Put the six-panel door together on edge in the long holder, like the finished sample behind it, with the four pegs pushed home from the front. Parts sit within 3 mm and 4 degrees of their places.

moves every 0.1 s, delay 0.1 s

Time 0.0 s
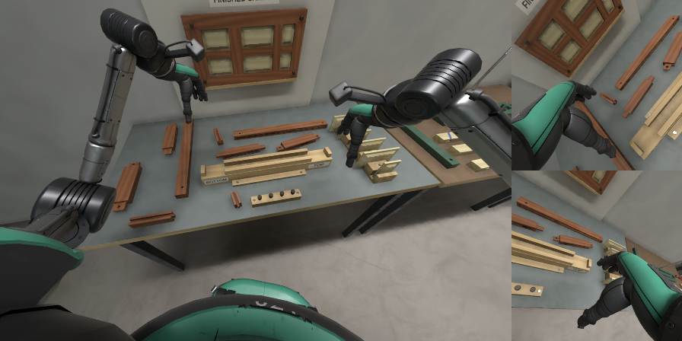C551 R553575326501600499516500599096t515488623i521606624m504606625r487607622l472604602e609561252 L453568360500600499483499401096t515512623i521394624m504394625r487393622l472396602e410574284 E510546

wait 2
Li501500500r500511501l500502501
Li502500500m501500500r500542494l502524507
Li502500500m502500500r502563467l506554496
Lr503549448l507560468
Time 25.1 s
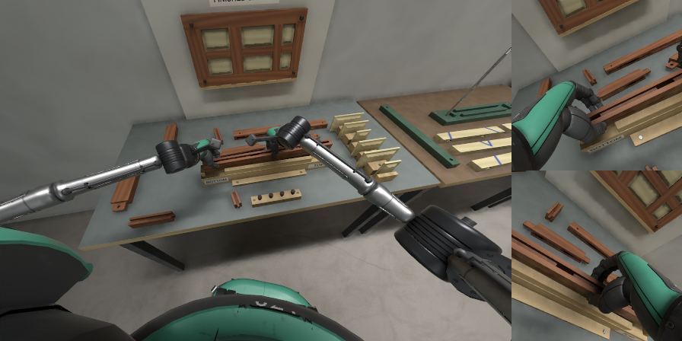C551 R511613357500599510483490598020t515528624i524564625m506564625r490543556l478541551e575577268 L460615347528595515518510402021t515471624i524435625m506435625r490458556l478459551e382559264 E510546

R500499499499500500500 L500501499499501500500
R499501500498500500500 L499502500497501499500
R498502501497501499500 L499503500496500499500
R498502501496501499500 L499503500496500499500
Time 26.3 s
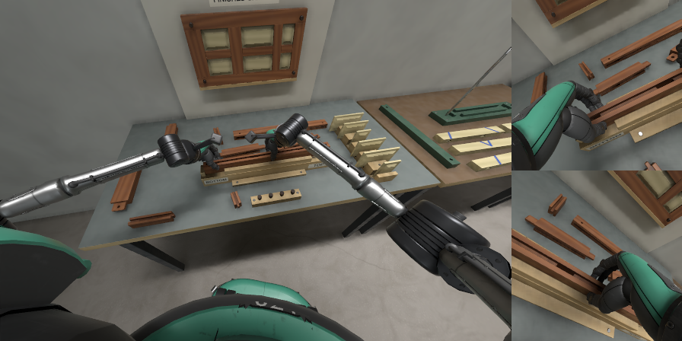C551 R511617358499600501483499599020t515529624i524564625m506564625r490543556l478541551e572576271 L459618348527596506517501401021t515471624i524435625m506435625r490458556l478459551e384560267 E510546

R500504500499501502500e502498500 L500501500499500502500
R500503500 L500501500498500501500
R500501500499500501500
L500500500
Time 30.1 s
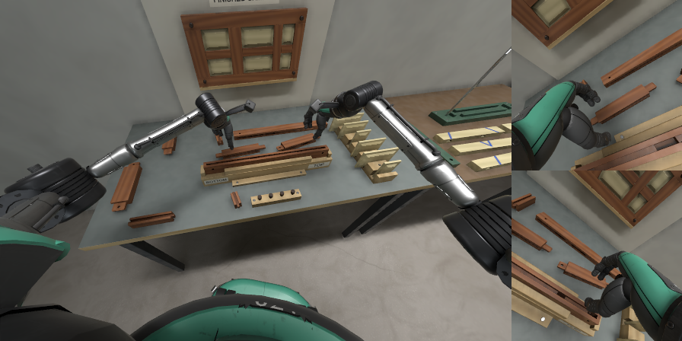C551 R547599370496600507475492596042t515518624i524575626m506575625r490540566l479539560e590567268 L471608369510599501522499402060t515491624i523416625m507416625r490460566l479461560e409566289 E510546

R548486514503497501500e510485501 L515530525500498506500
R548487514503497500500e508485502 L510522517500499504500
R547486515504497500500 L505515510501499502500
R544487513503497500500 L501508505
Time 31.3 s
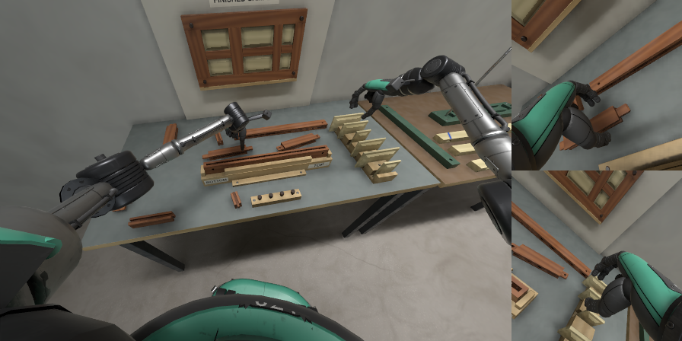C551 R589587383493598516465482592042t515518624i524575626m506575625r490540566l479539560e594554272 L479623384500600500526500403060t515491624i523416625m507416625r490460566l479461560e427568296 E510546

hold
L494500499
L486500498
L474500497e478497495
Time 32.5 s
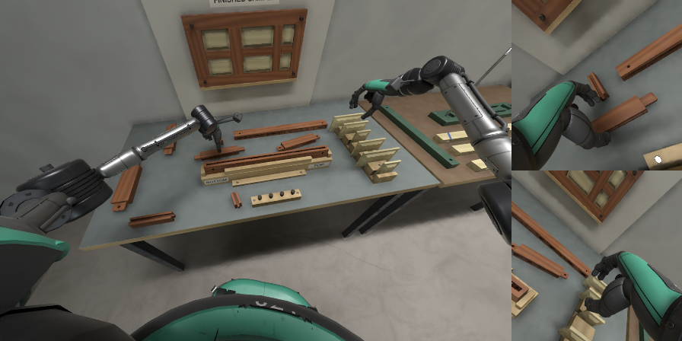C551 R589587383494598516465482592042t515518624i524575626m506575625r490540566l479539560e594554272 L455623381500600500526500403060t515491624i523416625m507416625r490460566l479461560e409567289 E510546

L499506500
L499514499500500501500
L499520499
L499521500500500501500
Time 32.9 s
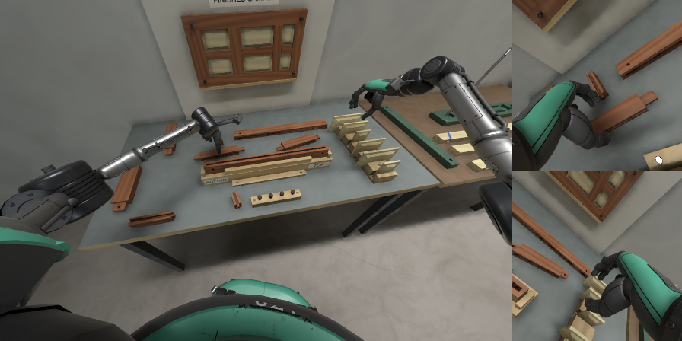C551 R589587383494598516465482592042t515518624i524575626m506575625r490540566l479539560e594554272 L455626380500600500526500403060t515491624i523416625m507416625r490460566l479461560e409568289 E510546

L499519499
L499516499
L499509499
hold
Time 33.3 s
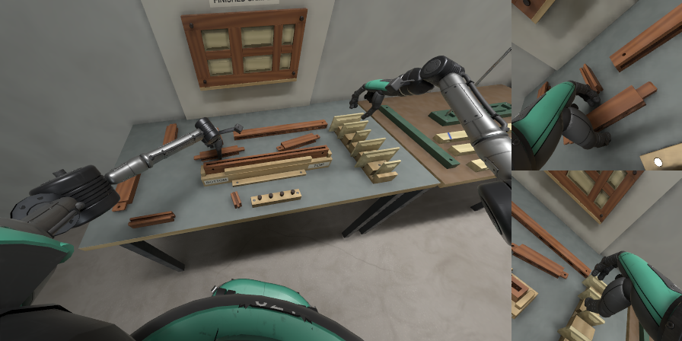C551 R589587383494598516465482592042t515518624i524575626m506575625r490540566l479539560e594554272 L454635380499600500526500403060t515491624i523416625m507416625r490460566l479461560e412570288 E510546

hold
hold
Lt502487500i498506500m497505500
Lt501489501i500503501m497503501
Lt501485500i501508500m498507499
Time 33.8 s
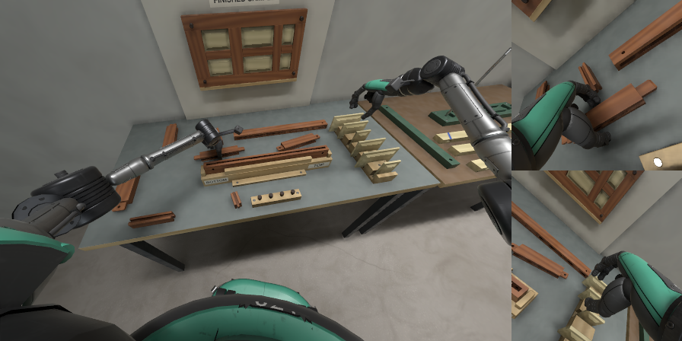C551 R589587383494598516465482592042t515518624i524575626m506575625r490540566l479539560e594554272 L454635380499600500526500403059t515490624i523416625m507416625r490460566l479461560e412571288 E510546

Lt501485498i501508499m499507498
Lt502485498i500508499m500507498
Lt502486498i499507499m500507498
Lt501486497i499507499m500507498
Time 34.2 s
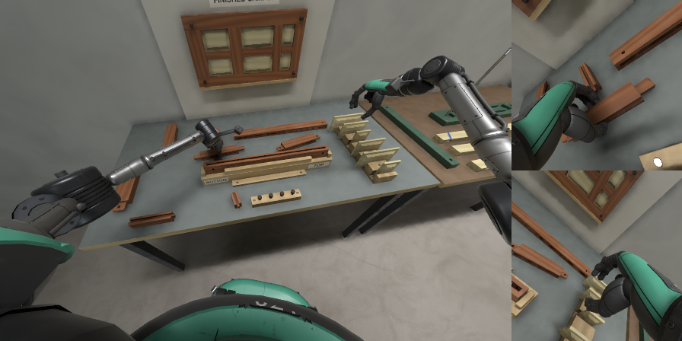C551 R589587383494598516465482592042t515518624i524575626m506575625r490540566l479539560e594554272 L454635380499600500526500403032t517472624i524425625m504424624r490460566l479461560e412571288 E510546

Lt499486497
Lt498485497
Li500507499
hold
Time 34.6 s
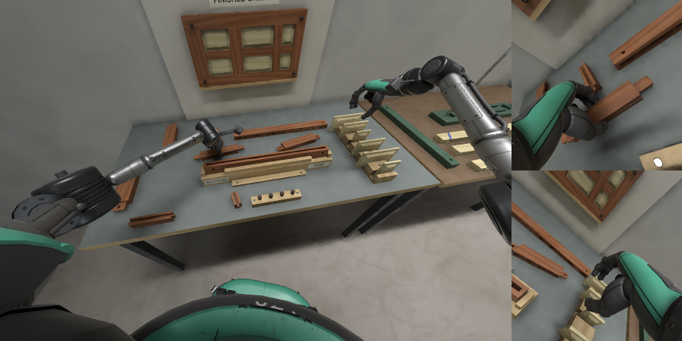C551 R589587383494598516465482592042t515518624i524575626m506575625r490540566l479539560e594554272 L454635380499600500526500403030t516470625i523425625m503425624r490460566l479461560e412571288 E510546

hold
L501493500
L502485499500501501500e495493503
L507473498502503504500e494490504
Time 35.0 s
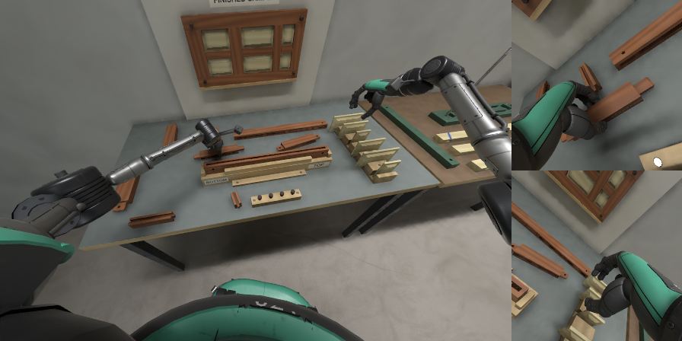C551 R589587383494598516465482592042t515518624i524575626m506575625r490540566l479539560e594554272 L454635380499600500526500403030t516470625i523425625m503425624r490460566l479461560e411571288 E510546

R500499499 L513465496504505507500e496490504
L521465494506508510500
L526471493507510512500
L529474492507511513500
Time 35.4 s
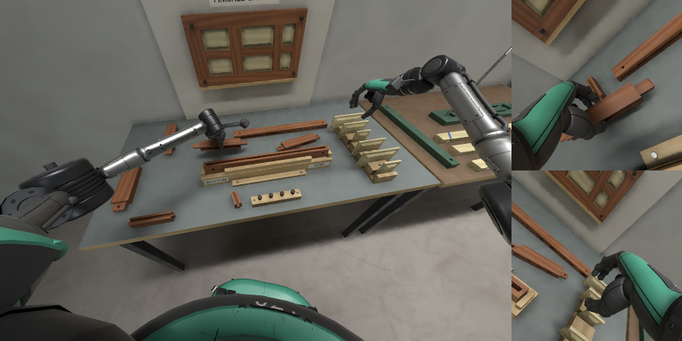C551 R589587383494598516465482592042t515518624i524575626m506575625r490540566l479539560e594554272 L459621379490599506518508402030t515470625i523425625m503425624r490460566l479461560e410566290 E510546

L529474492508511514500
L528474493508511514500
L528475492508511513500
L527475492507511513500
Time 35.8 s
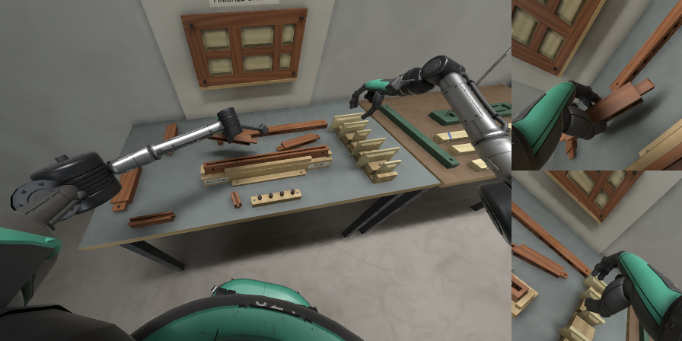C551 R589587383494598516465482592042t515518624i524575626m506575625r490540566l479539560e594554272 L471610376472594521498521402030t515470625i524425625m503425624r490460566l479461560e414565293 E510546

L528476492507512514500
L527477493508512514500e512491509
L527479492508511513500e512491509
L527480492508511513500e513493508
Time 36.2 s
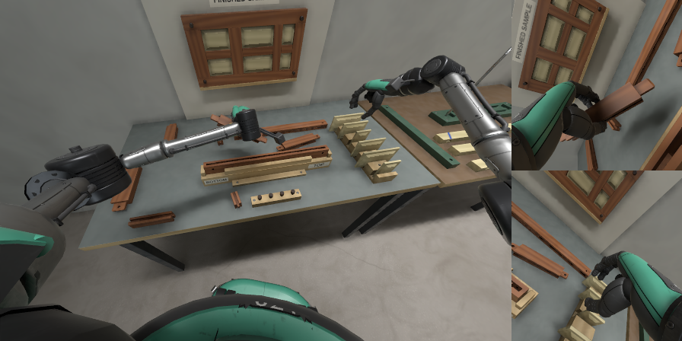C551 R589587383494598516465482592042t515518624i524575626m506575625r490540566l479539560e594554272 L483599374459583537476530407030t515470625i524425625m503425624r490460566l479461560e419562296 E510546

L527482492508511513500e514495507
L527483492508511513500e514494507
L527486492507511513500e514494506
L527488492508511513500e514494506
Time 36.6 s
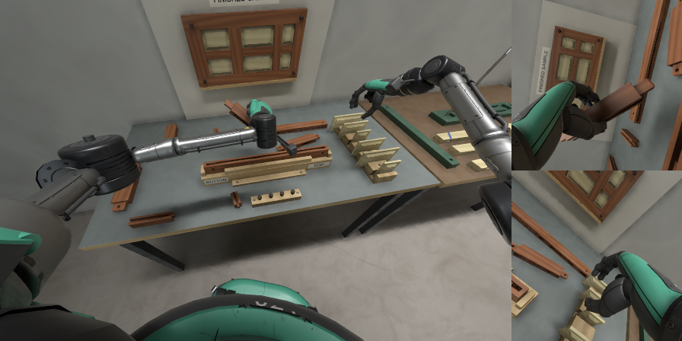C551 R589587383494598516465482592042t515518624i524575626m506575625r490540566l479539560e594555272 L493592372452571552458533416030t515470625i524425625m503425624r490460566l479461560e425560299 E510546

L526489492508511513500
L526491492508511513500
L526491493508511513500
L525494493508511513500
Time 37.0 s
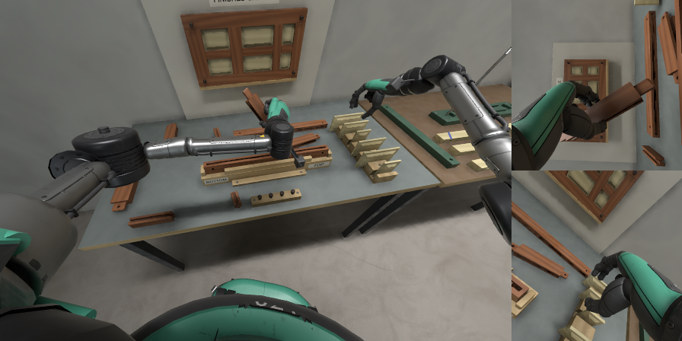C551 R589587383494598516465482592042t515518624i524575626m506575625r490540566l479539560e594554272 L506585369450551569436532430030t515470625i524425625m503425624r490460566l479461560e431557302 E510546

L525496492508511513500
L526496493508512513500
L526497493507512514500e512492504
L525498493507511514500e513491503
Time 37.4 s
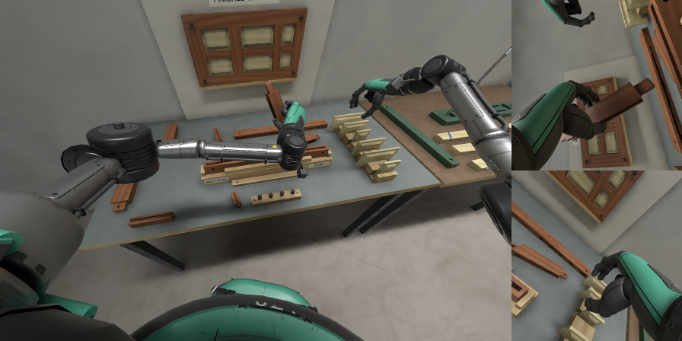C551 R589587383494598516465482592042t515518624i524575626m506575625r490540566l479539560e594554272 L517582366454532583419524446030t515470625i524425625m503425624r490460566l479461560e436556303 E510546

L524498493508511513500e512493502
L525497493508511512500e511494502
L524498493508511513500e511494503
L523499493507511512500e510494502
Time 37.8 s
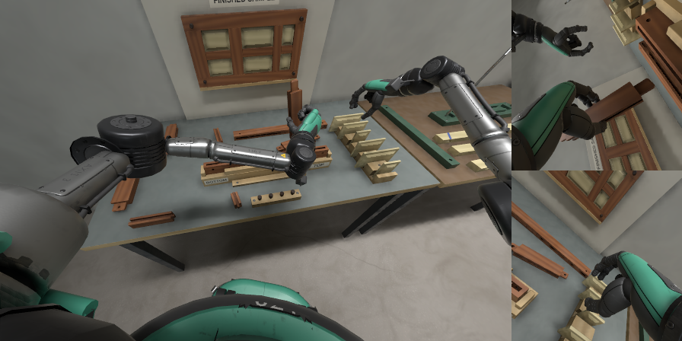C551 R589587383494598516465482592042t515518624i524575626m506575625r490540566l479539560e594555272 L529581364464514592408512462030t515470625i524425625m503425624r490460566l479461560e442553304 E510546

L520501495506509511500
L513506497504506507500
L506510498502504503500
L502507499
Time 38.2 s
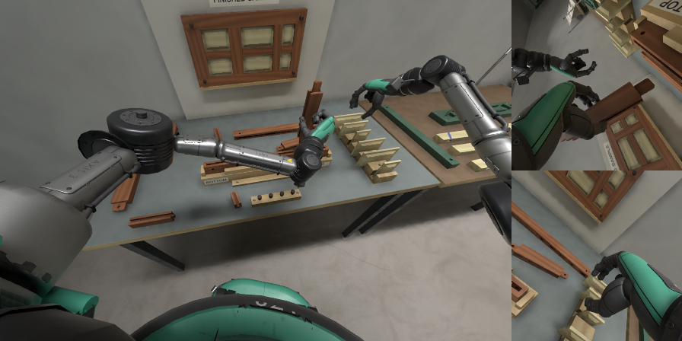C551 R589587383494598516465482592042t515518624i524575626m506575625r490540566l479539560e594554272 L537582362475500597403500475030t515470625i524425625m503425624r490460566l479461560e446551305 E510546

hold
L500499499500500500500
hold
L499500500
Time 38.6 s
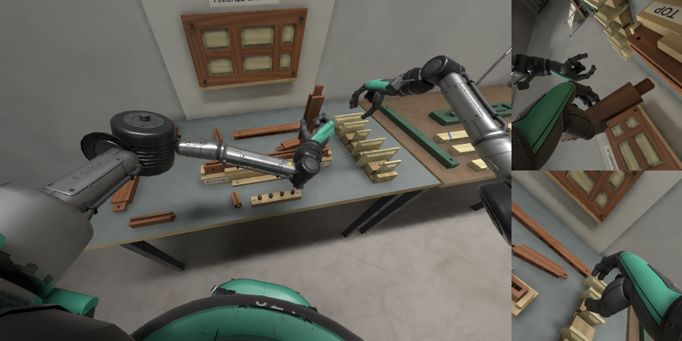C551 R589587383494598516465482592042t515518624i524575626m506575625r490540566l479539560e594554272 L538584362477499597403499477030t515470625i524425625m503425624r490460566l479461560e446552304 E510546

L498502499499500500500
L498505498
L497506497498499499500
L497506498498499499500
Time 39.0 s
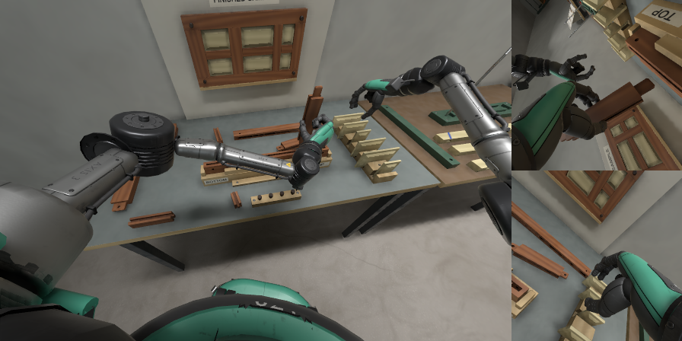C551 R589587383494598516465482592042t515518624i524575626m506575625r490540566l479539560e594554272 L538585361477500597403499477030t515470625i524425625m503425624r490460566l479461560e446552304 E510546

L499504498499500499500
L500503499
L500504500
L500507500
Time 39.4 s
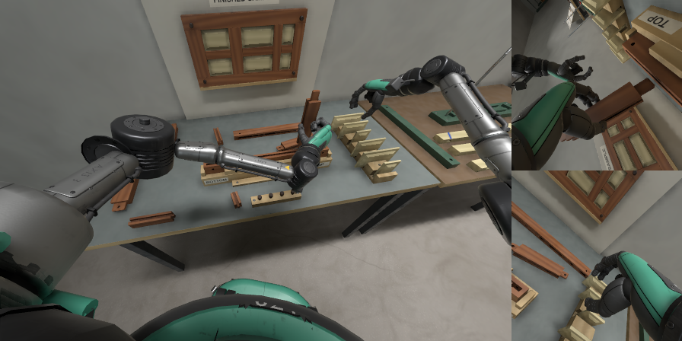C551 R589587383494598516465482592042t515518624i524575626m506575625r490540566l479539560e594554272 L537587360476502597403500476030t515470625i524425625m503425624r490460566l479461560e445554304 E510546

L500509499
L500508499
L499504500
hold
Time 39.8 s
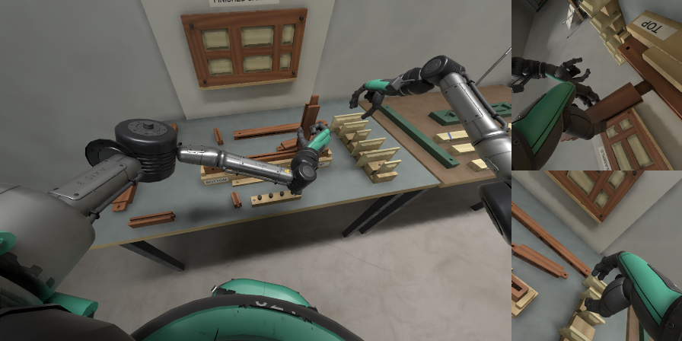C551 R589587383494598516465482592042t515518624i524575626m506575625r490540566l479539560e594554272 L537591360476502597403500476030t515470625i524425625m503425624r490460566l479461560e446556303 E510546

hold
hold
L500502500
L500506500e503500500
L500509499
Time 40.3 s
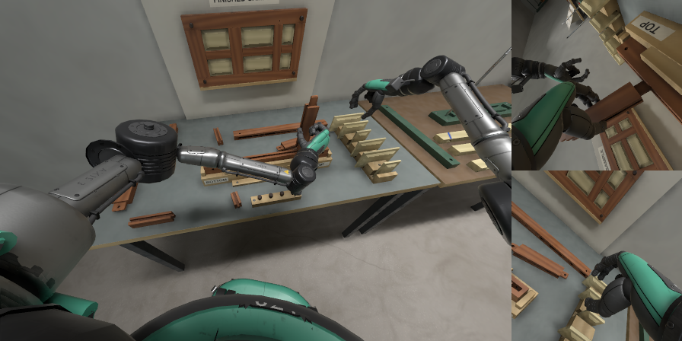C551 R589587383494598516465482592042t515518624i524575626m506575625r490540566l479539560e594554272 L537591361476502597403500476030t515470625i524425625m503425624r490460566l479461560e446556303 E510546

L500511500
R500499500 L500510500
L500507499
hold
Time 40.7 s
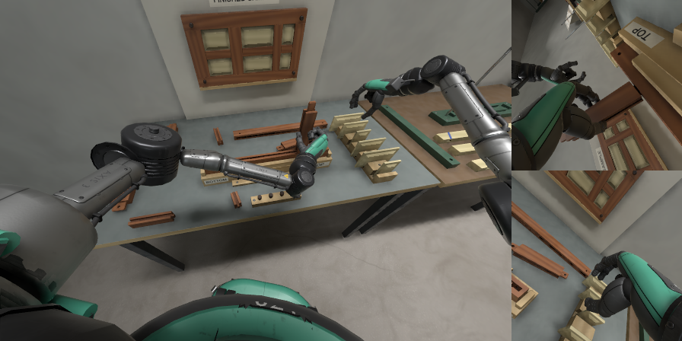C551 R589587383494598516465482592042t515518624i524575626m506575625r490540566l479539560e594554272 L537596361476502597403500476029t515470625i524425625m503425624r490460566l479461560e447557303 E510546

hold
L499501500
hold
Rt500503500i500497500m500498500 Lt500489498i500505500m500505499
Ri500498500m500499500 Lt500496500i500502500m500502500
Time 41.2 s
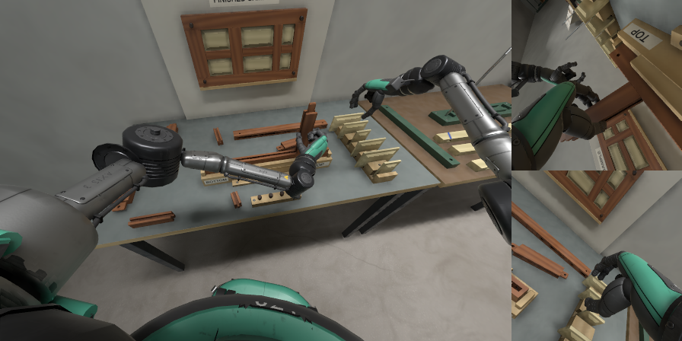C551 R589587383494598516465482592042t515518624i524575626m506575625r490540566l479539560e594554272 L537596361477502597403500477030t515470625i523425625m503425624r490460566l479461560e447558302 E510546

Rt501512498i500494499m500494499r500500498l500501498 Lt500501500i500499500m500499500
Rt500501500i500499500m500499500r500501500l500501500
Rt501509498i500494499m500495499r500500499l500500499 Lt501502500i500498500m500498500
Rt500496501i500501501m500500501r500500501l500500501 Lt501502500i500498500m500498500
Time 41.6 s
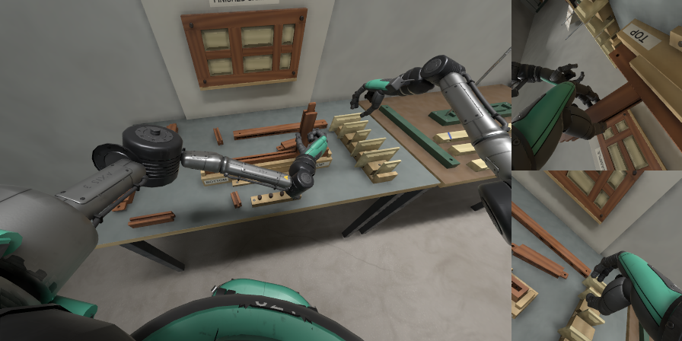C551 R589587383494598516465482592031t515525624i524571625m506572625r490540565l479540559e594554272 L537597360476502597403500476033t515471626i523423625m503423624r490460566l479461560e447558302 E510546

Ri500501500 Lt500507499i500494500m500494500
Lt500516499i500490500m502489501
Lt500515499m502490501
Li500497499m502495500
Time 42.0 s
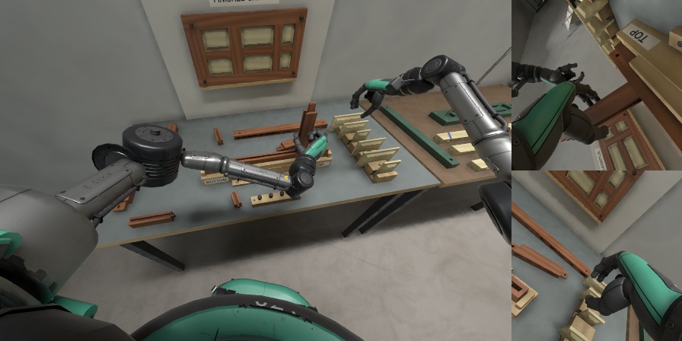C551 R589587383494598516465482592034t515523624i524571625m506571626r490540566l478539560e594554272 L537597360476502597403500476053t515482625i523415626m504414625r490460566l479461560e447558302 E510546

Li500502500m502500500
L501499500t500501500i500503500m501503500
L502500500i500504500m501504500
L503500500m500504500
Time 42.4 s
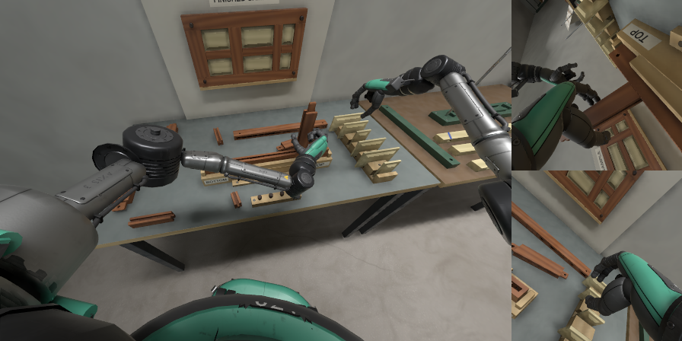C551 R589587383494598516465482592034t515522624i524571625m506571626r490540566l478539560e594554272 L537597361476502597403500476060t515489625i523415625m506413625r490460566l479461560e448558302 E510546

Lm500504500
L502499500
R500500499
R503502496499500500500 L502500494
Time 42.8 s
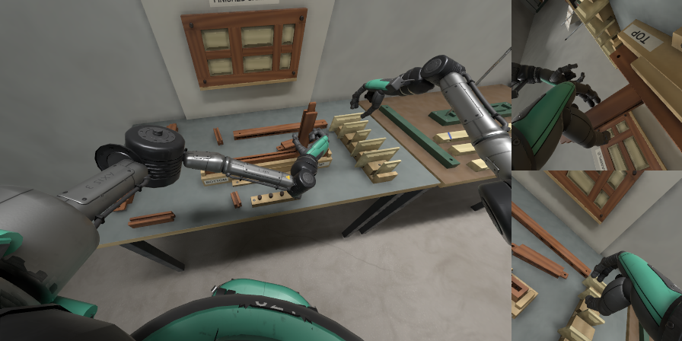C551 R589587383494598516465482592034t515522624i524571625m506571626r490540566l478539560e594554272 L538597361476502597403500476056t515489625i523418625m506418625r490460566l479461560e449558302 E510546

R507504492499501499500 L503500486
R513509485498502499500 L506500474
R519513479497503499500 L504499467499499499500e504503498
R524517473496504499500 L489497471497496495500
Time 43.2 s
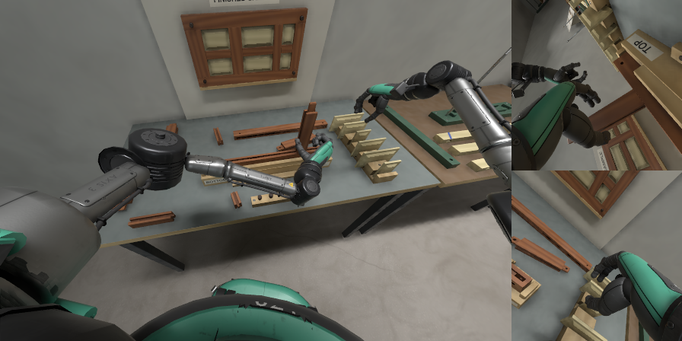C551 R593590378495599514467485593034t515522624i524571625m506571626r490540566l478539560e597556269 L540597353477503597403500477056t515489625i523418625m506418625r490460566l479461560e449559302 E510546

R527518470496504499500 L470494482494494491500
R527520469495504499500 L455494495492492488500
R527520469495504499500 L447493503492490486500e457498499
R528520469495505499500 L445493507491490486500e455495497
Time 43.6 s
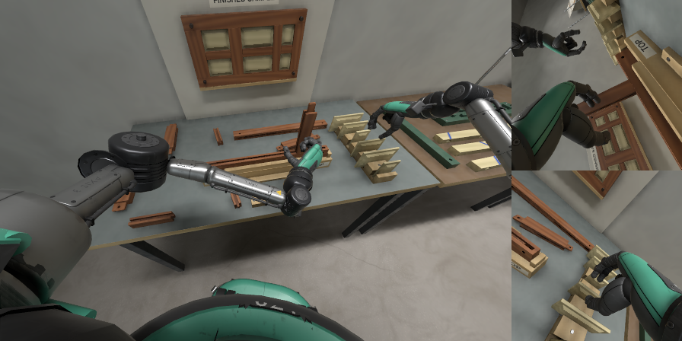C551 R605598366498600508473492596034t515522624i524571625m506571626r490540566l478539560e605561258 L526595346469516594406511467056t515489625i523418625m506418625r490460566l479461560e440561301 E510546

R528519469496505499500 L445492507491490486500e453494493
R525518472496504499500 L445492507491490486500e453494489
R521515476496503499500 L446493507492490486500e454492486
R515511483497502500500 L446493507492490486500e456491484
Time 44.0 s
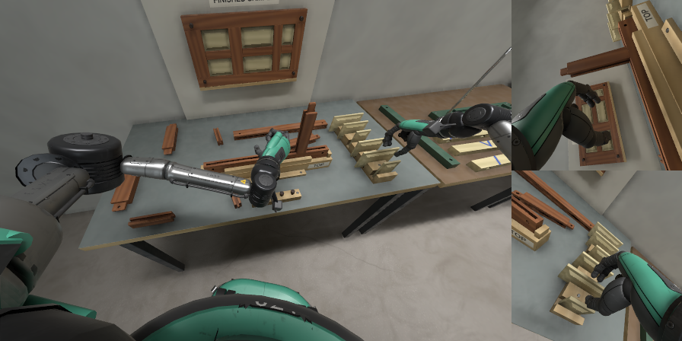C551 R616607353500600502479498598034t515522624i524571625m506571626r490540566l478539560e611562247 L502593349462536585416524452056t515489625i523418625m506418625r490460566l479461560e419558299 E510546

R509506489498502500500e506497491 L447493507491490486500e457489481
R504503495 L447493507491490486500e458487477
L447492507491490487500e459484474
L447493507491490487500e460483471
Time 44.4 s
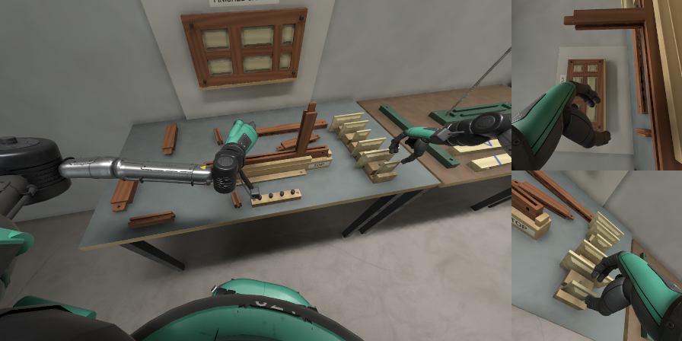C551 R620609348500600500481500598034t515522624i524571625m506571626r490540566l478539560e614561243 L479591351460555573430533437056t515489625i523418625m506418625r490460566l479461560e400553290 E510546

L447493507491490486500e464481469
L447493507491490486500e467479467
L446492508491491486500
L446492508491491486500
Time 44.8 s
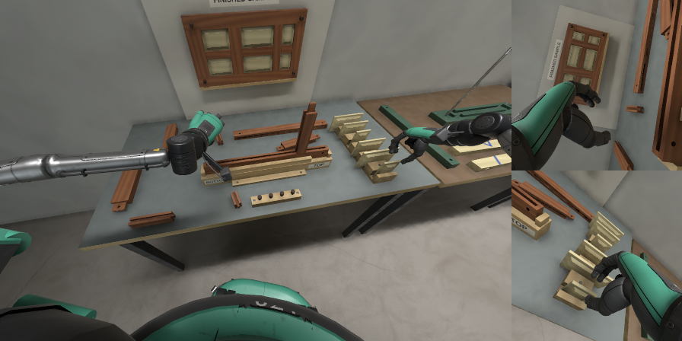C551 R620609348500600500481500598034t515522624i524571625m506571626r490540566l478539560e614561243 L456589354463572558448536423056t515489625i523418625m506418625r490460566l479461560e384545276 E510546

L446493507492490486500
L446494507491490487500
L446494507491491487500
L446493507491491486500
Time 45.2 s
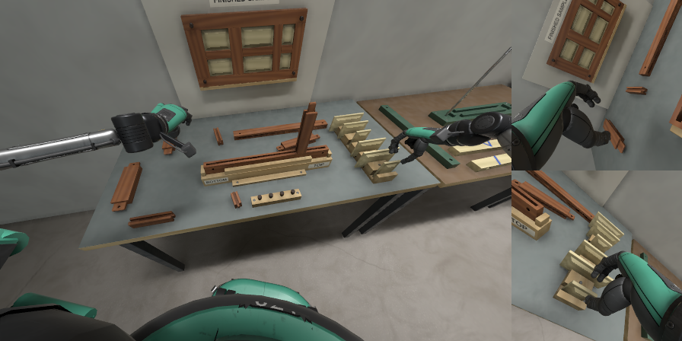C551 R620609348500600500481500598034t515522624i524571625m506571626r490540566l478539560e614561243 L435587356471584545465535413056t515489625i523418625m506418625r490460566l479461560e375537260 E510546

L446493507491491486500
L446493507491491486500
L446494507491490486500
L450495507492491487500
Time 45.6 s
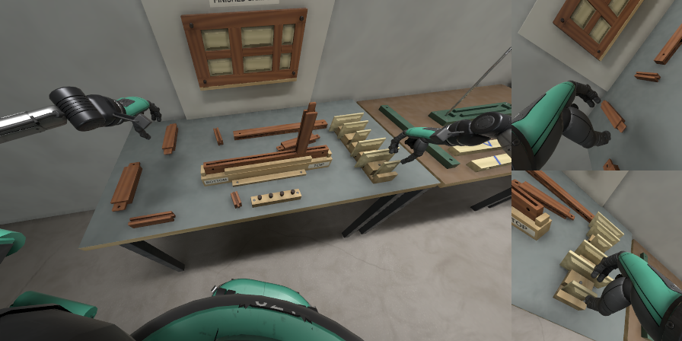C551 R620609348500600500481500598034t515522624i524571625m506571626r490540566l478539560e614561243 L412584358485594530484528405056t515489625i523418625m506418625r490460566l479461560e371531249 E510546

L456495506493492489500
L468497504495494492500
L480498502497497495500
L491499500498499497500
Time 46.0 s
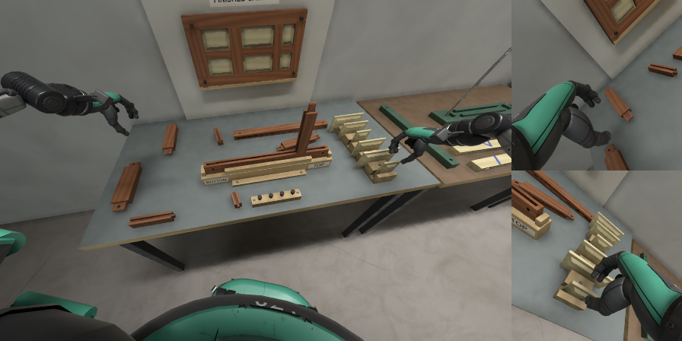C551 R620609348500600500481500598034t515522624i524571625m506571626r490540566l478539560e614561243 L394582360498598519500519402056t515489625i523418625m506418625r490460566l479461560e371530246 E510546

hold
hold
R500507500
R501514499
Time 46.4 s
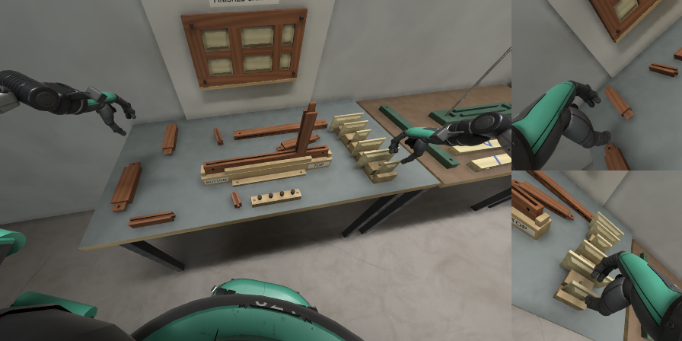C551 R620609349500600500481500598034t515522624i524571625m506571626r490540566l478539560e614561243 L391582360500598517501517402056t515489625i523418625m506418625r490460566l479461560e371530246 E510546

R501520499500500499500
R501522500
R501521500
R500516499
